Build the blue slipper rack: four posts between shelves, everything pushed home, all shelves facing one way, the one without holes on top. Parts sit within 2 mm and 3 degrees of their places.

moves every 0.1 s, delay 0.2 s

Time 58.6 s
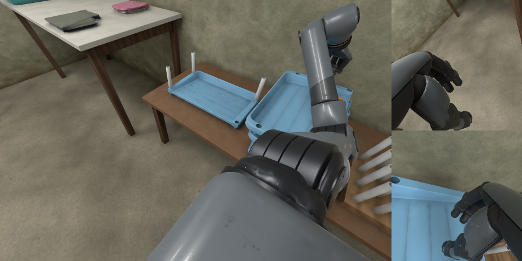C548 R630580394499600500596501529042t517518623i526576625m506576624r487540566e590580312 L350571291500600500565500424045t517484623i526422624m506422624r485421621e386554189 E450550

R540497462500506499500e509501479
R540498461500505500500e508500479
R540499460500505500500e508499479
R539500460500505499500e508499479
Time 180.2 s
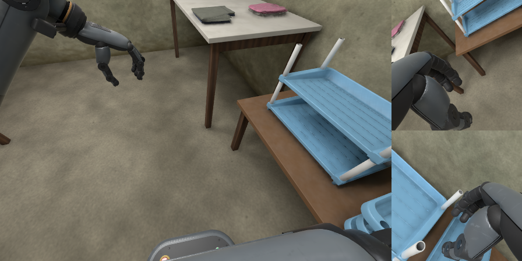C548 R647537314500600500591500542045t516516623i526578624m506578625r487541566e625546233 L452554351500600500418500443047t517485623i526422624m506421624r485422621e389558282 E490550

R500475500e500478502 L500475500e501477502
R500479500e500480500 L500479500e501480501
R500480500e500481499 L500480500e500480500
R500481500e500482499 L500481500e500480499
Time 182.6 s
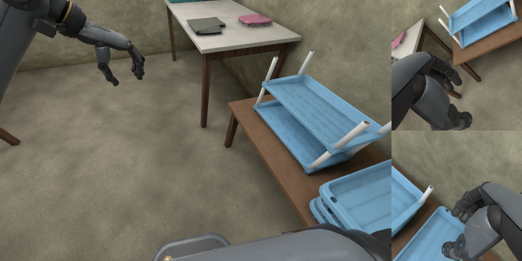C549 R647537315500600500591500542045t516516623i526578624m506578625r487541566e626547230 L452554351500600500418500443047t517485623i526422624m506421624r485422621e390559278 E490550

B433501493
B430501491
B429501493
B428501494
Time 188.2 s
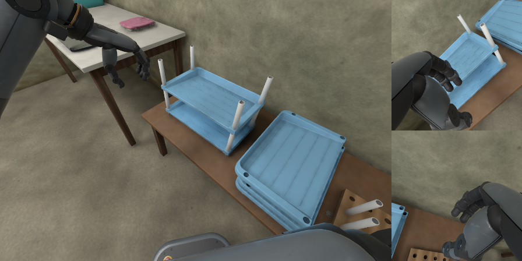C548 R649545315500600500587500550045t516516623i526578624m506578625r487541566e624552229 L460555349500600500423500436047t517485623i526422624m506421624r485422621e391560283 E490550

R506547516501489500500e495523496 L547516485500489500500
R504545521501490500500 L546520485500491500500
R503544523500491500500 L545523485500493500500
R501543526500493500500 L543526486500495500500
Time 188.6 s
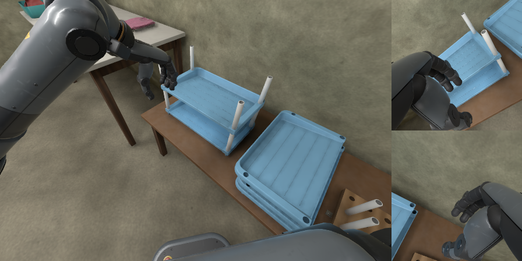C548 R652566321500600500577500564045t516516623i526578624m506578625r487541566e622561226 L480561342500600500435500424047t517485623i526422624m506421624r485422621e397561289 E490550

R500540529501494500500 L542528487500496500500
R499538531501495500500 L541530487500497500500
R498537533501496500500e505496518 L540532487
R497535536e506493522 L538534488
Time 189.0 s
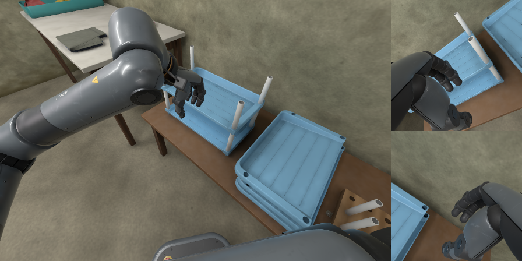C548 R652584333500600500569501572045t516516623i526578624m506578625r487541566e623563230 L499572337500600500441500419047t517485623i526422624m506421624r485422621e407564296 E490550

R496534537500498500500 L536535489
R495533539 L535536489
R494532540 L534537489500502499500
R494530541501500500500 L533539489501503499500
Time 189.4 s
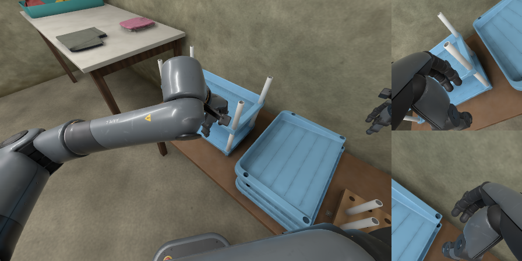C548 R651600348500600499566501575045t516516623i526578624m506578625r487541566e625560242 L516587331500600500442500419047t517485623i526422624m506421624r485422621e418570299 E490550

R493528542 L532540489501503500500
R493527543501501500500 L531540490500504500500
R494526544501502500500 L531541491500505500500
R493525545501503500500 L530542491500505499500e521512498
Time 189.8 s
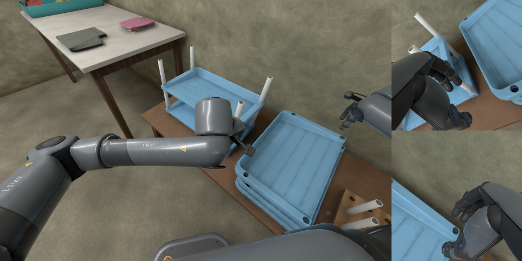C548 R648613366499600499566501575045t516516623i526578624m506578625r487541566e625559259 L531604327500600500438500421047t517485623i526422624m506421624r485422621e428577299 E490550

R492524545 L528541491500505499500
R492520540501502499500 L524535492500504500500
R493515531501502499500 L519528494500504500500
R496508517 L510516496
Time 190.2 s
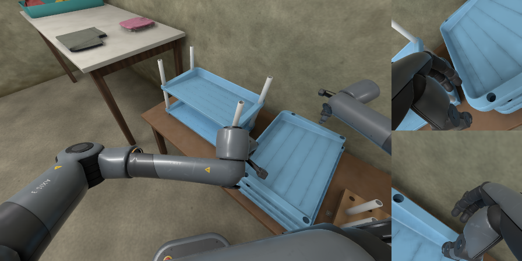C548 R645625385499600499568501573045t516516623i526578624m506578625r487541566e617570278 L544621323500600500433500426047t517485623i526422624m506421624r485422621e437582298 E490550

R499502506
hold
L500499500
R501499500
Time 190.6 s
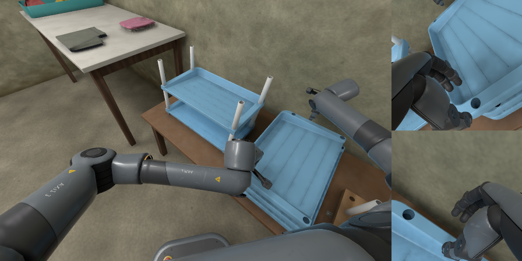C548 R643628391500600499569500573045t516516623i526578624m506578625r487541566e614572283 L548627322499600500431500428047t517485623i526422624m506421624r485422621e439584297 E490550

hold
hold
R500498500
hold
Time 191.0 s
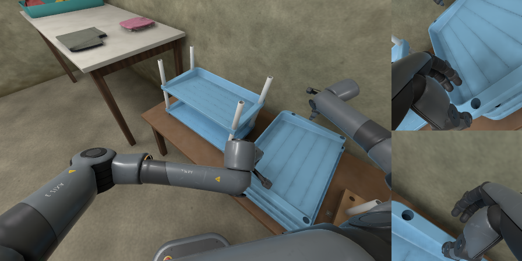C548 R643628391500600500569500572045t516516623i526578624m506578625r487541566e614572283 L548627322500600500431500428047t517485623i526422624m506421624r485422621e439584297 E490550

hold
hold
R501503499500501500500 L510502491
R501507499 L521505480
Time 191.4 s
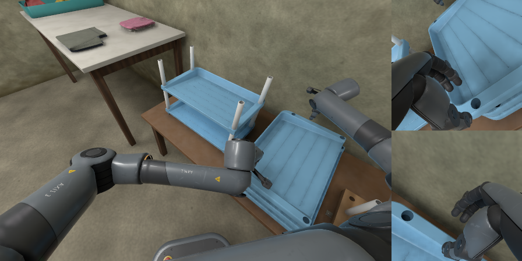C548 R643627391500600500569500572045t516516623i526578624m506578625r487541566e614572283 L548627322500600500431500428047t517485623i526422624m506421624r485422621e439584297 E490550

R502510498500501500500 L530507472
R502511498 L534508469e533503496
R501516499500501500500 L532512469e532494500
R501521499 L526517475501499499500e528487503
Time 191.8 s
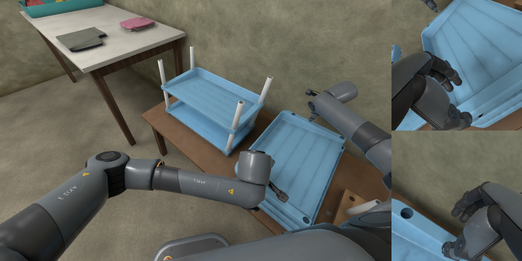C548 R644631391500600500570500571045t516516623i526578624m506578625r487541566e614574283 L559630311500600500431499428047t517485623i526422624m506421624r485422621e451586296 E490550

R501524500 L515523486e517488504
R500524500 L505524496500500500500e507497501
R499515500 L500516500e501502499
R499505500 L499505500
